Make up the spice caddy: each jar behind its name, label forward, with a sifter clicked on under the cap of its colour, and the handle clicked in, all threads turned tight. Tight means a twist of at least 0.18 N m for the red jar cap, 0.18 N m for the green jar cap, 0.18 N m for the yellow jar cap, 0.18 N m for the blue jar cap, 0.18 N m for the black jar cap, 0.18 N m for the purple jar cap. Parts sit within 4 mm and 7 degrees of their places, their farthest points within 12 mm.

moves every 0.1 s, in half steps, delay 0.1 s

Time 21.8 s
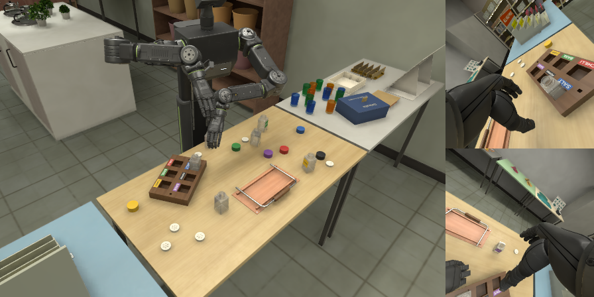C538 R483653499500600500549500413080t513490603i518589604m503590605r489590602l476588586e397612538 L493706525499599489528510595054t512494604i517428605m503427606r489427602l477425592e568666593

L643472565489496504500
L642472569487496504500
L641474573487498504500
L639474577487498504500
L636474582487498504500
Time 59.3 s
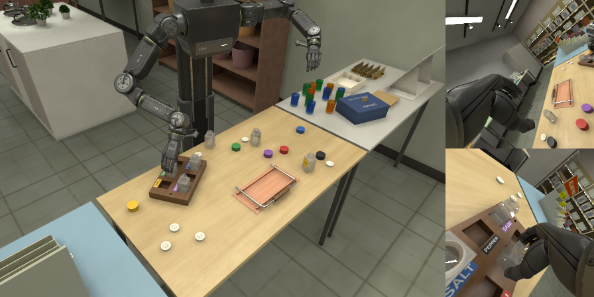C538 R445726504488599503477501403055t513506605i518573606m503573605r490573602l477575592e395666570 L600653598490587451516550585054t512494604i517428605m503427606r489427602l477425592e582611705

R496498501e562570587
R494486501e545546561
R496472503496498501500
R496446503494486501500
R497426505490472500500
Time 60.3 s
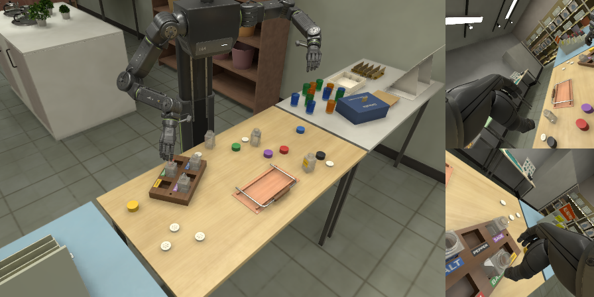C538 R443707506493598483519485403055t513506605i518573606m503573605r490573602l477575592e383662584 L600653598490586451516550585054t512494604i517428605m503427606r489427602l477425592e582611705

R493436517475418482500e393360492
R493436515478418479500e409348479
R494438515480420477500e427344468
R494442513484424476500
R495446509486432476500
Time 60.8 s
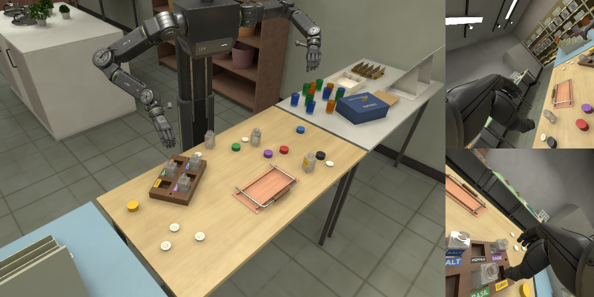C538 R442695508516594471560468427055t513506605i518573606m503573605r490573602l477575592e365633580 L600653598490586451517550585054t512494604i517428605m503427606r489427602l477425592e582611705

R499450506488440478500e488402455
R501460506493450481500e494448479
R497472509498458486500e499484494
R494480511500464490500e499506506
R491480508501470492500e501512506
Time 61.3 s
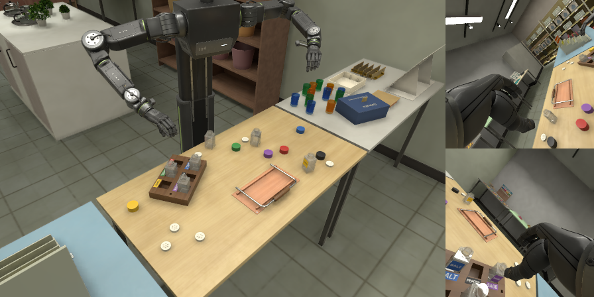C538 R443686510540588476578453458055t513506605i518573606m503573605r490573602l477575592e363621575 L600653598490587451516550585054t512494604i517428605m503427606r489427602l477425592e582611705

R493480505499474492500e501514506
R494484503499480494500e502512502
hold
R498496500500494498500
hold
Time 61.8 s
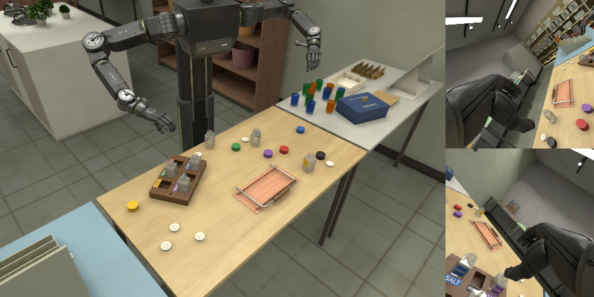C538 R442683510546587482581450469055t513506605i518573606m503573605r490573602l477575592e363623576 L600653598490587451517550585054t512494604i517428605m503427606r489427602l477425592e582611705

hold
hold
B500499500
B502493500
B506483500
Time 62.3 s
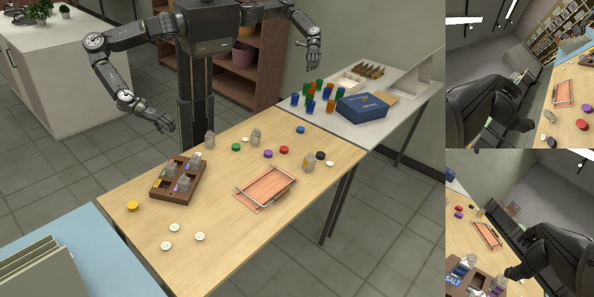C538 R442683510546587482581450469055t513506605i518573606m503573605r490573602l477575592e363624575 L599653598490586451516550585054t512494604i517428605m503427606r489427602l477425592e581611704

B510470500
B514458500
B517449500
B520443500
B520440500
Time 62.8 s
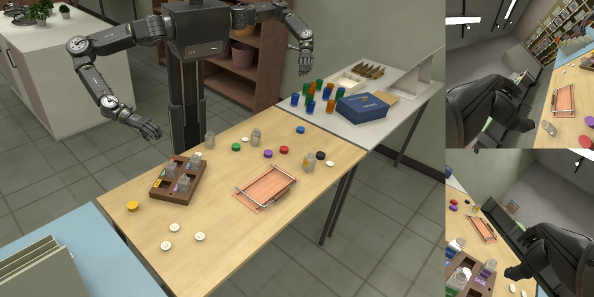C538 R423683489547587482581450469055t513506605i518573606m503573605r490573602l477575592e347624558 L580653577491587451517550585054t512494604i517428605m503427606r489427602l477425592e565611687

B520440500
B519443501
B517449501
B514458500
L503500506 B510469499
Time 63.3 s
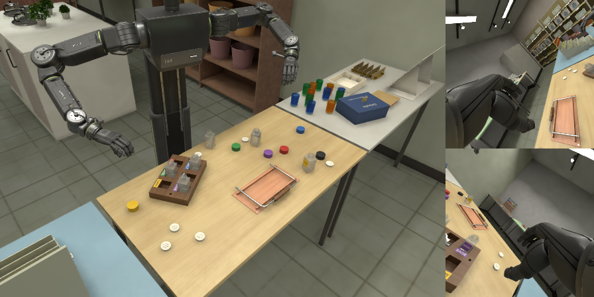C538 R405684469547587482581450469055t513506605i518573606m503573605r490573602l477575592e327624536 L562653557491587451517550585054t512494604i517428605m503427606r489427602l477425592e545611665

B506481500
hold
hold
hold
hold
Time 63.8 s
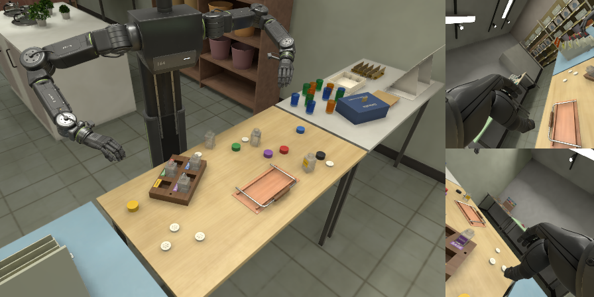C538 R403683467546587482581450470055t513506605i518573606m503573605r490573602l477575592e323624532 L560653555490586451516550585054t512494604i517428605m503427606r489427602l477425592e542611661

hold
R495502497
hold
hold
hold
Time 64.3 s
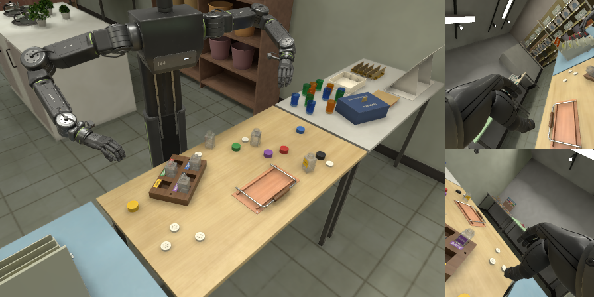C538 R402683466547587482581450469055t513506605i518573606m503573605r490573602l477575592e323624532 L559653554491587451516550585054t512494604i517428605m503427606r489427602l477425592e542611661

hold
hold
hold
L500494498t500501500i500499500m500499500r501498500l500499500
L505492495502498500500i500498500m500498500l500498500
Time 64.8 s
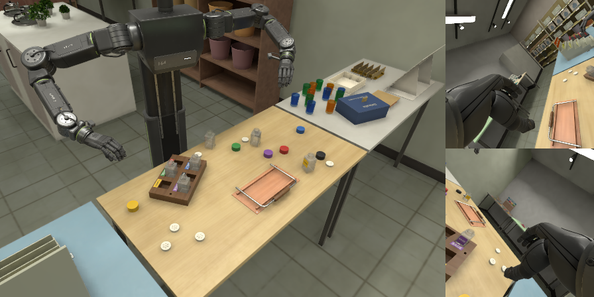C538 R402683466547587482581450469055t513506605i518573606m503573605r490573602l477575592e323624532 L560653554491587451516550585055t512494604i517427605m503427606r489426602l477425592e542611661

L516508487506492499500
L526530477512488498500t500501500r500499500
L543562464518480497500
L555588452522476498500
L565608444526470498500
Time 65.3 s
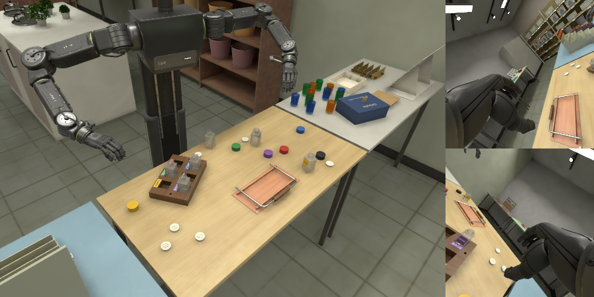C538 R402683466547587482581450469055t513506605i518573606m503573605r490573602l477575592e323624532 L566661549495591458509542590057t512495604i517426605m503426606r490425602l477425592e548609654

L571618439528468497500
L572624437528466499500
L574624434528466499500
L576626434529466501500
L576626436529466501500
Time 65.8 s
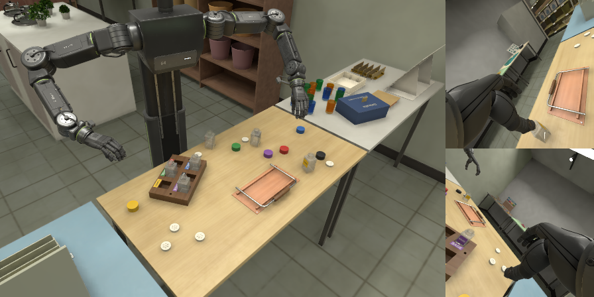C538 R402683466546587482581450469055t513506605i518573606m503573605r490573602l477575592e323624532 L580685537502597477488523596057t512495604i517426605m503426606r490425602l477425592e559614632

L578624436529466503500
L579622438529466503500e513554350
L573612443527468503500
L564598450523472504500
L545576466516480501500
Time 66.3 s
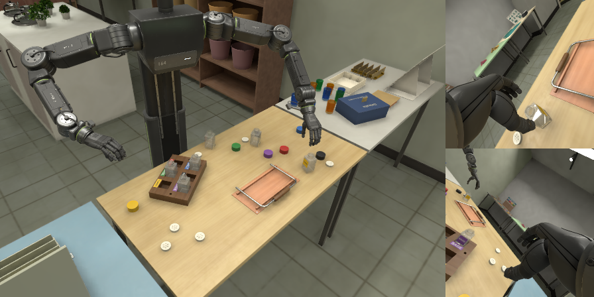C538 R402683466546587482581450469055t513506605i518573606m503573605r490573602l477575592e323624532 L596711524500600497465503594057t512495604i517426605m503426606r490425602l477425592e562625605

L527556481508488501500
L513534494504494499500
hold
hold
hold
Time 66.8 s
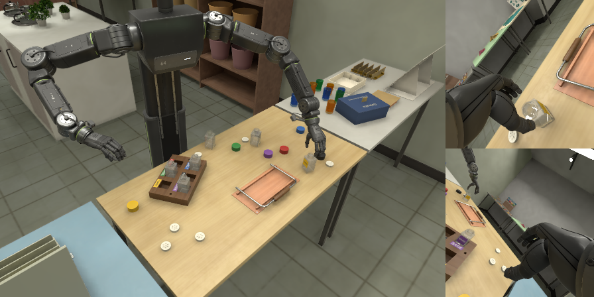C538 R402683466547587482581450469055t513506605i518573606m503573605r490573602l477575592e323624532 L598717523500600500462500592057t512495604i517426605m503426606r490425602l477425592e559631597

hold
L500506500
L500514498
L500532498
L500546498
L500558500
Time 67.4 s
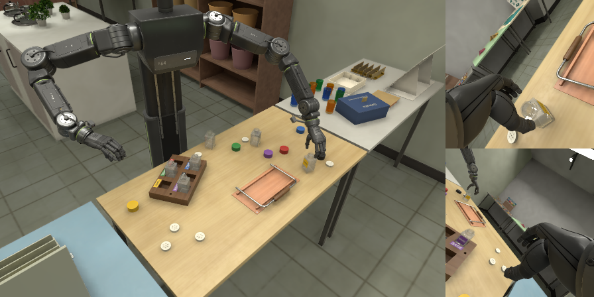C538 R402683466547587482581450469055t513506605i518573606m503573605r490573602l477575592e323624532 L599720522500600500462500592057t512495604i517426605m503426606r490425602l477425592e558634595

L498560500t500497500i500503500m500503500r500503500l499502500
L498550502t500492500i500508500m500508500r500509500l499507500
L499536504t500488500i500512500m500512500r500512500l500510500
L499520504t500495500i500503500m500501500r500506500l500503499
Lt501482497i500508499m500504499r500504500l500502499
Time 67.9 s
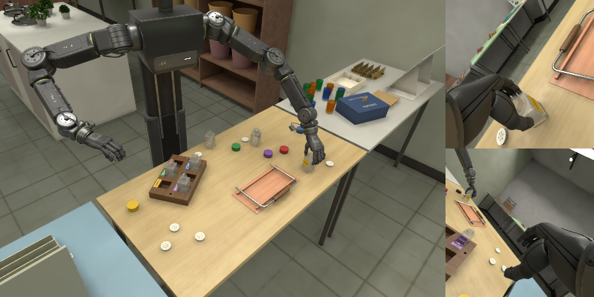C538 R402683466547587482581450469055t513506605i518573606m503573605r490573602l477575592e323624532 L599730522500600500462500592041t512488605i517434605m503434606r490435602l477435592e553643591

L498506502t503467490i500516497m500507498r500504499
Lt504459484i500522495m500511497r500506499
Lt504461484i500523494r500507499
Lt504459482i499526492m501514496l500504500
Lt503461483i499525493
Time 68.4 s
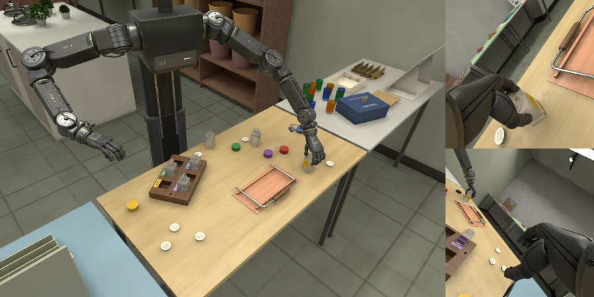C538 R402683466547587482581450469055t513506605i518573606m503573605r490573602l477575592e323624532 L599730522500600500462500592037t513484604i518434605m503434605r489435602l477436592e552644590

Lt503464486i499523494m501513497
Lt502468489i500519496m500511498r501505499
Lt501472491i500517497m500509498
Lt500476493i500515497m500508498r500504500
Lt500479495i500513498m501507499
L498496502t499481496m501506499r500503500
L498484502
L486466498500502500500t500478495i500514498m500507499r501504499
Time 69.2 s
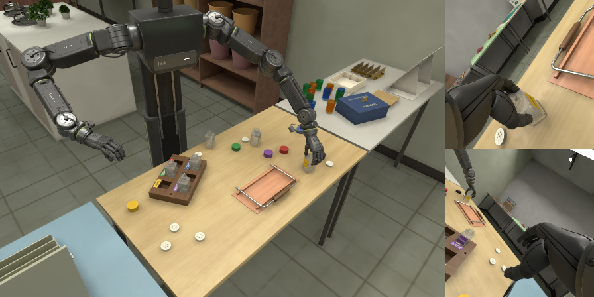C538 R402683466547587482581450469055t513506605i518573606m503573605r490573602l477575592e323624532 L598730522500600500462500592038t512486604i517435605m504435605r489435602l477439592e553643591

L460444493500506498500t501473492i500515497m500508498e540422521
L431440490500508498500t502470491i500516497
L407450492500510500500t502469491m500508498e533416517
L393464492498512500500t502469490i499517496e520456531
L378472487498514498500t502470491e509492541
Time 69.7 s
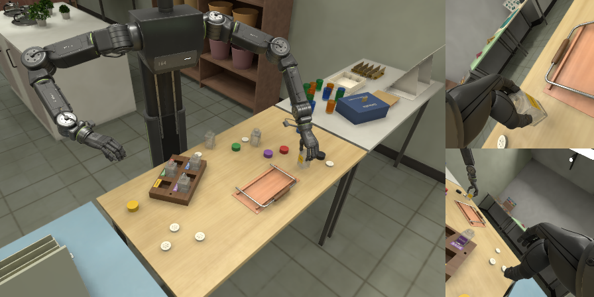C538 R402683466547587482581450469055t513506605i518573606m503573605r490573602l477575592e323624532 L586721519502600500467500594038t512485604i518435605m503435606r490435602l477439592e560629595

L364474479497516496500t502472492i500516497
L353472473495518497500t501474493i500515497
L349472471495518497500t501475493i500514497m501507498
L347472472495518497500t501476494r500503500
L345474472495518495500t501477494i500513497m500506498
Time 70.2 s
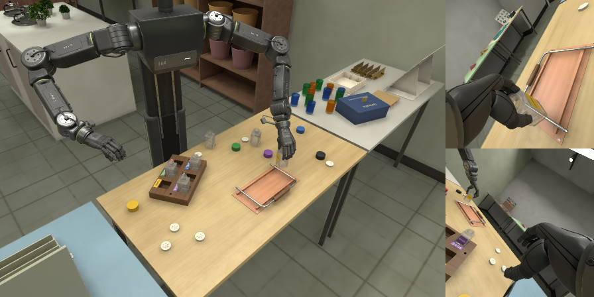C538 R402683466547587482581450469055t513506605i518573606m503573605r490573602l477575592e323623532 L558716514504600498478503598038t513486604i518435605m504435605r490435602l477439592e559633601

L345476472495518495500e487526474
L345476472497520496500m500507498
L347476472497520496500t501474493i499515497r500504499
L345476472497520496500t502472492i499516497m500508498
L345476474495518497500
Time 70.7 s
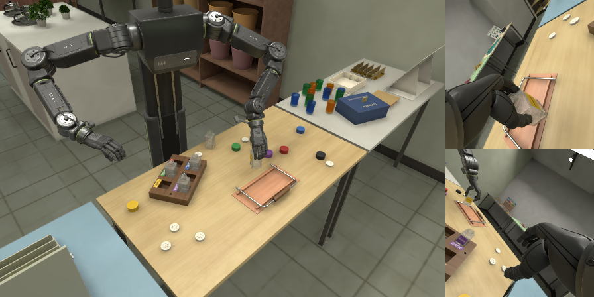C538 R402683466547587482581450469055t513506605i518573606m503573605r490573602l477575592e323623532 L527712508507600496491505599038t513485604i517435605m503435605r490435602l477439592e556638594

L345476474496518499500e464534431
L346478476496520499500t501472492e458532424
L347476474496520499500
L347476474497520496500
L345476474495520497500
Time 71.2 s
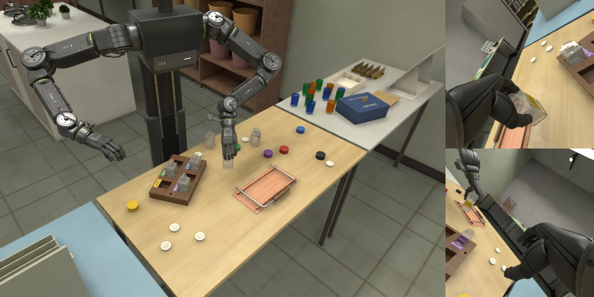C538 R402683466547587482581450469055t513506605i518573606m503573605r490573602l477575592e323624532 L496707502508599492504508600038t513485604i517435605m503435605r490435602l477439592e547646579

L345476474495518497500e424530412
L346476476496518499500e418524411
L348476476496518499500e410518412
L348476476496520499500e403516417
L348480476495520497500e395514423
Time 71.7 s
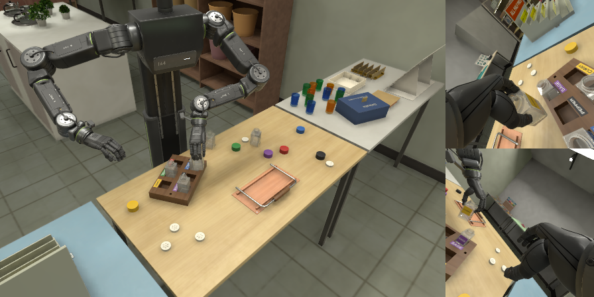C538 R402683466547587482581450469055t513506605i518573606m503573605r490573602l477575592e323623532 L465703496509599489517510598038t513485604i517435605m503435605r490435602l477439592e531651562

L348488476495520497500e386514428
L360506477496518499500e389516444
L381528480496516499500e398520461
L415554488e415536492
L450576494e433556522
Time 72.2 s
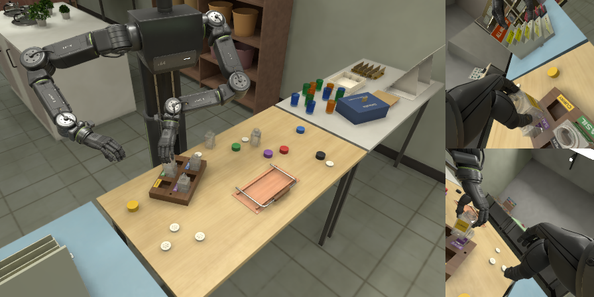C538 R402683466547587482581450469055t513506605i518573606m503573605r490573602l477575592e323623532 L439706490509598485529511595038t513485604i517435605m503435605r490435602l477439592e510655551

L480578499t500473492m501508498e452560539
L496566503e468550538
L501544504e480532528
L503522504
hold
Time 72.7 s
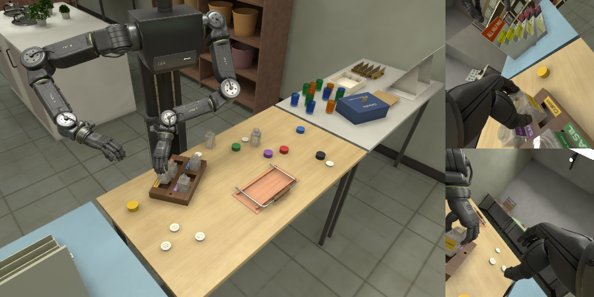C538 R402683466547587482581450469055t513506605i518573606m503573605r490573602l477575592e323623532 L436717490509598485530512595038t512485604i517435605m503435605r490435602l477439592e503663557

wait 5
L503498504
hold
hold
hold
L500504502
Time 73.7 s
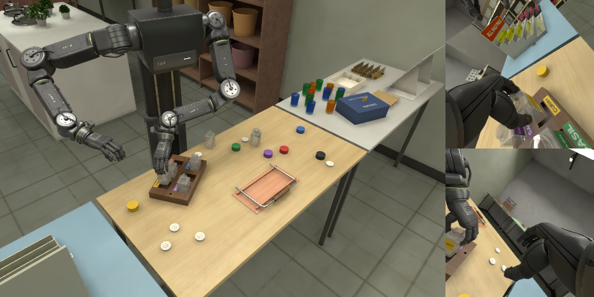C538 R402683466547587482581450469055t513506605i518573606m503573605r490573602l477575592e323623532 L436718490509598485530512595038t512485604i517435605m503435605r490435602l477439592e504664557

L498512502e490512510
L496518503e484518515
L497518505e483520517
L497514507e488514514
L499510508
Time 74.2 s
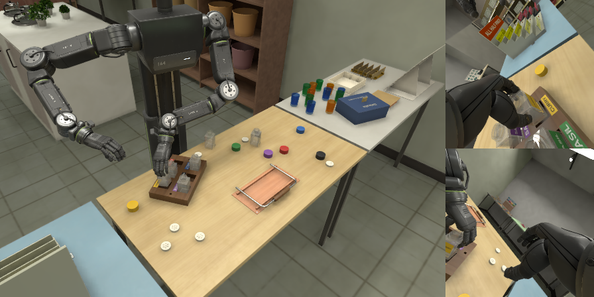C538 R402683466547587482581450469055t513506605i518573606m503573605r490573602l477575592e323623532 L435721490509598485530512595038t512485604i517435605m503435605r490435602l477439592e501666560

L499504508500500500500
L499502506504500501500
L502504502509500505500
L505506495516500509500
L510510490520502513500
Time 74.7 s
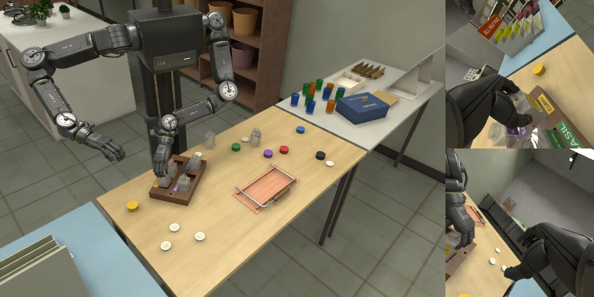C538 R402683466547587482581450469055t513506605i518573606m503573605r490573602l477575592e323623532 L435722490507599488529509595038t512485604i517435605m503435605r490435602l477439592e501667560

L512512486525502514500
hold
L505508495511500506500
hold
hold
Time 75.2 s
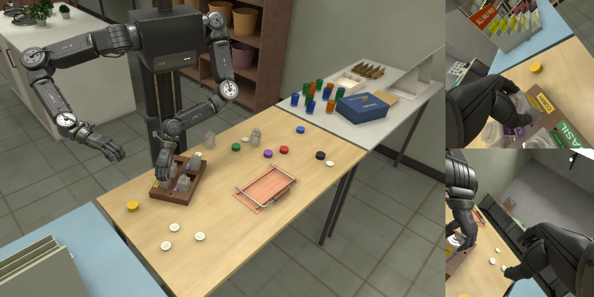C538 R402683466547587482581450469055t513506605i518573606m503573605r490573602l477575592e323623532 L437724488500600499529501596038t512485604i517435605m503434605r490435602l477439592e501665558

hold
hold
L501506504
L501514504t501479495i500512498m500506499r500503500
L501520504t500493499i500504500m500502500r500501500
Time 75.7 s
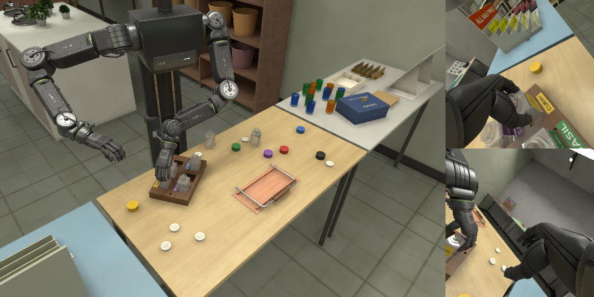C538 R402683466547587482581450469055t513506605i518573606m503573605r490573602l477575592e323623532 L437725488500600499529501596038t512485604i517435605m503434605r490435602l477439592e501665558

L502520502t500501500i500499500m500499500r500499500l500499500
Lt500501500i500499500m500499500r500499500l500498500
Lt500502500i500499500m500498500r500498500l500497500
L501502504t500502500i500498500m500498500r500497500l500497500
L501500504t500507500i500495500m500495500r500494500l500493500
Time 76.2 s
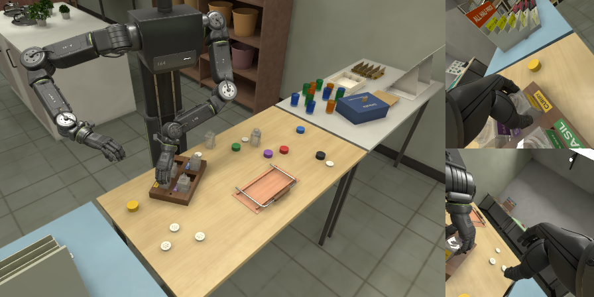C538 R402683466547587482581450469055t513506605i518573606m503573605r490573602l477575592e323623532 L437728488500600499530500596044t513488605i517432605m503432606r489432602l477436592e500666558

Lt500508500i500492500m500494500r500494500l501491500
Lt500505500i500495500r500497500
Li500499500m500499500r500499500
Li500502500
Ll500499500
hold
L500492502l499499500
L500480502l499499500
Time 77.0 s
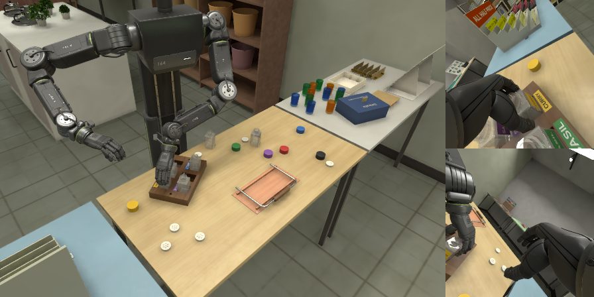C538 R402683466547587482581450469055t513506605i518573606m503573605r490573602l477575592e323623532 L437728488500600499530500596055t512495605i517427605m503427606r489427602l477426592e500666558

L503458504
L507432507500502500500l500499500
L521418519500510500500t500501500i501499500m500499500r500498500e555474490
L547420537500522500500l500499500
L573436560500536500500l500499500
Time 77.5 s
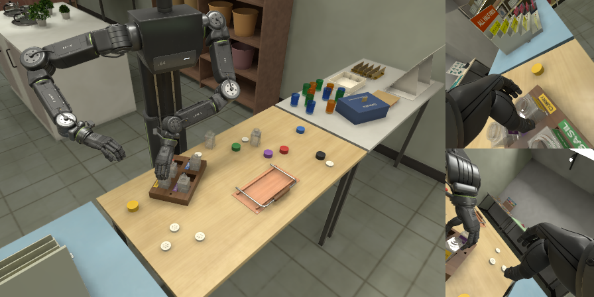C538 R402683466547587482581450469055t513506605i518573606m503573605r490573602l477575592e323623532 L438718489500600499532501595056t512495605i518427606m503427606r489426602l477425592e508662558

L599458580502546500500i500499500
L616478596502554500500
L625492602502558500500e645436564
L628500604502560500500e638422568
L628502604502562500500e625408566
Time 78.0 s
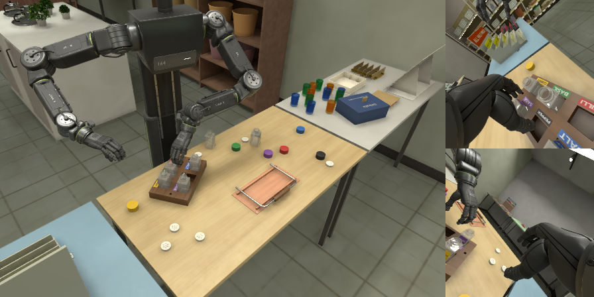C538 R402683466547587482581450469055t513506605i518573606m503573605r490573602l477575592e323624532 L458711505501600499561500579057t512495605i518426606m503426606r489425602l477424591e536653569

L628504604502562502500e611400566
L630504603502560502500
L630504603502560502500
L630502603502558502500
L629502601502558502500
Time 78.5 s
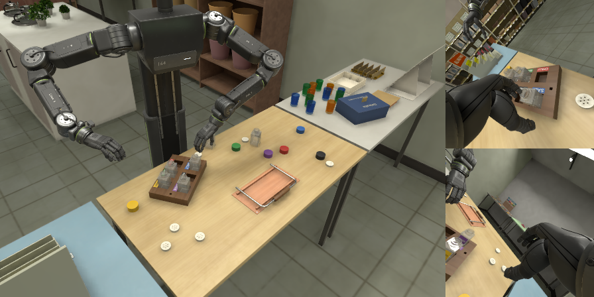C538 R402683466547587482581450469055t513506605i518573606m503573605r490573602l477575592e323624532 L484712526501600499589500546057t512495605i518426606m503426606r489425602l477424591e555634582

L629502601500558502500
L627504602500560502500
L627504602500562502500
L628504604502562500500
L628504604502562500500e512474567
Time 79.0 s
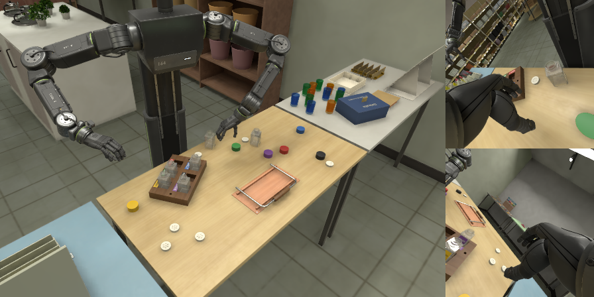C538 R402683466547587482581450469055t513506605i518573606m503573605r490573602l477575592e323624532 L509713546500600499600500508057t512495605i518426606m503426606r489425602l477424591e561628602

L628506604502560500500
L627506602502560500500
L620506595502556500500
L606506585502550500500
L583510567502538500500
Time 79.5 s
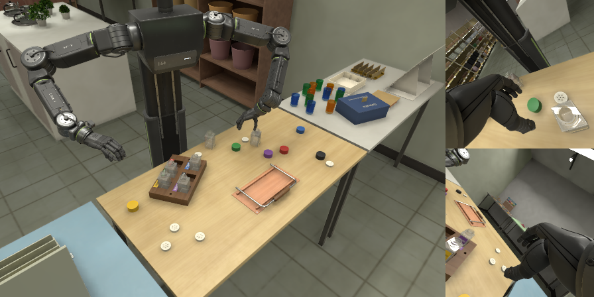C538 R402683466547587482581450469055t513506605i518573606m503573605r490573602l477575592e323623532 L535714567499600499593500464057t512495605i518426606m503426606r489425602l477424591e562624613

L555516545502526500500
L531518527502516498500
hold
hold
hold
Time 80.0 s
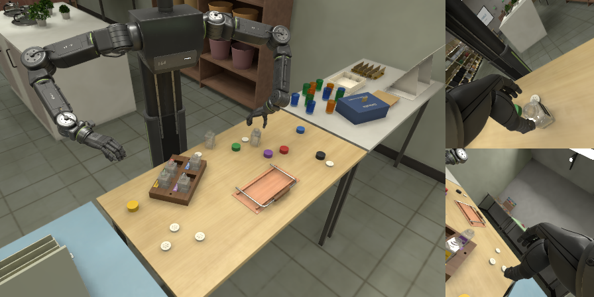C538 R402683466547587482581450469055t513506605i518573606m503573605r490573602l477575592e323623532 L542716573500600500588500453057t512495605i518426606m503426606r489425602l477424591e562624614

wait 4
L498500500
hold
hold
hold
L498506500
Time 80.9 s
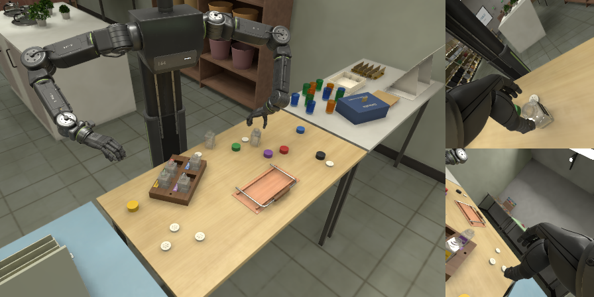C538 R402683466547587482581450469055t513506605i518573606m503573605r490573602l477575592e323623532 L542717573500600500588500453057t512495605i518426606m503426606r489425602l477424591e562624614

L496516501
L496532501
L498548500
L498558500e494528466
L498560500t500498500i500502500m500503500r500503500l500503500
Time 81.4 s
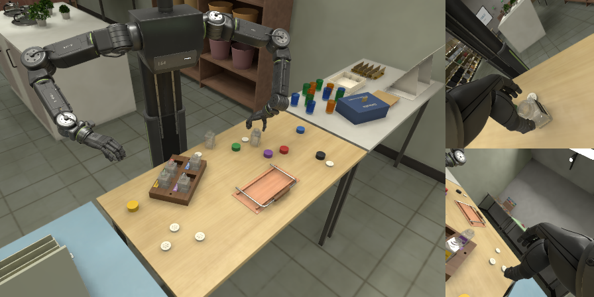C538 R402683466547587482581450469055t513506605i518573606m503573605r490573602l477575592e323623532 L542723573500600500588500453057t512495605i518426606m503426606r489425602l477424591e561628610

L498550502t500492500i500508500m500508500r500509500l500508500
L498536502t500488500i500511500m500512500r500512500l500512500
L500520502t500497500i500504500m500501500r500506500l500504500
Lt501489499i500505500m500503499r500505500l500504500
Lt502473494i499512498m501507498
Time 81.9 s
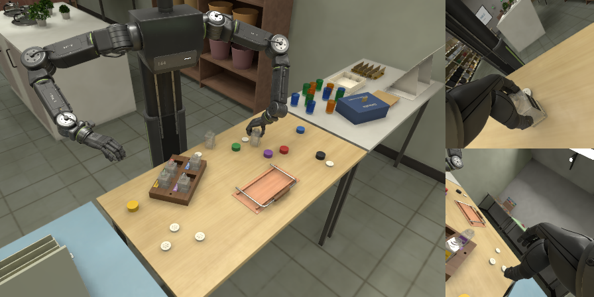C538 R402683466547587482581450469055t513506605i518573606m503573605r490573602l477575592e323623532 L542730573500600500588500453042t513488605i518434606m503433606r489435602l477434592e560631607

Lt504459485i499520495m501512497r500505499
Lt504460484i499522494m500511497r501507499
Lt504458482i500525493m500515496l500502500
Lt503460483l500504500
Lt502464486i500522495m501514497r500506499
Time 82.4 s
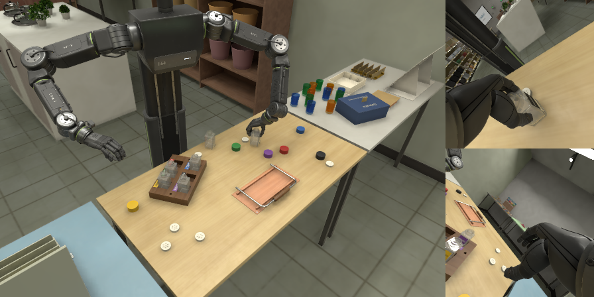C538 R402683466547587482581450469055t513506605i518573606m503573605r490573602l477575592e323623532 L542731572500600500588500453037t514484605i518435605m503435605r490436602l477438592e560631607

Lt501470490i499518496m501511498r500505499
Lt499476493i499514497m500509498r500503500
Lt499481495i500511498m500508498
Lt498485497i500509499m500507499
L500494502t498487498i501508499m501506499
L500484500t498483496i500510498
L490466492500494502500t500476494i500513498m500508498r500504499
L474446480498484502500t501471492i500514497m500509498
